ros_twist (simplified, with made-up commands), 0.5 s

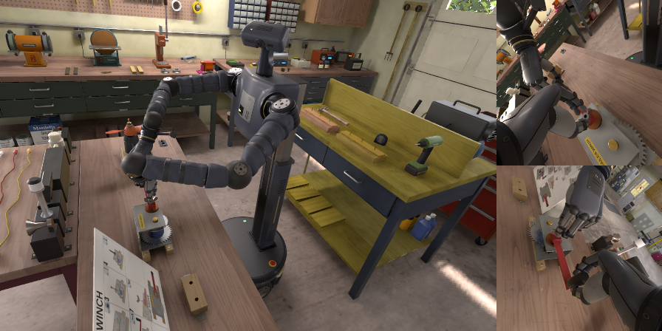R 581 62 155, 0 0 -100, 71 71 0, 17, tips 15 31 124, 24 63 125, 5 62 125, -10 43 56, -22 42 51. L 582 202 162, 0 2 -100, 31 95 2, 16, tips 16 -29 125, 24 -61 126, 6 -60 125, -10 -43 56, -22 -42 51. Base. Camera 678 1021 821, -43 -73 -54, -89 45 11

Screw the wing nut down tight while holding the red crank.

right_twist: {linear: {x: 0.001, y: -0.001, z: 0.000}, angular: {x: 0.00, y: 0.00, z: 0.00}}
right_gripper: {position: 0.002}
right_thumb: {thumb_x: 0.000, thumb_y: 0.000, thumb_z: 0.000}
right_index: {index_x: 0.000, index_y: 0.000, index_z: 0.000}
right_middle: {middle_x: 0.000, middle_y: 0.000, middle_z: 0.000}
right_ring: {ring_x: 0.000, ring_y: 0.000, ring_z: 0.000}
right_little: {little_x: 0.000, little_y: 0.000, little_z: 0.000}
left_twist: {linear: {x: 0.000, y: 0.046, z: 0.012}, angular: {x: -0.03, y: -0.01, z: 0.57}}
left_gripper: {position: 0.061}
left_thumb: {thumb_x: -0.003, thumb_y: 0.038, thumb_z: 0.000}
left_index: {index_x: -0.002, index_y: -0.044, index_z: -0.002}
left_middle: {middle_x: 0.000, middle_y: -0.046, middle_z: 0.000}
left_ring: {ring_x: 0.001, ring_y: 0.002, ring_z: 0.016}
left_little: {little_x: 0.001, little_y: 0.004, little_z: 0.012}
cmd_vel: {linear: {x: 0.000, y: 0.000}, angular: {z: 0.000}}
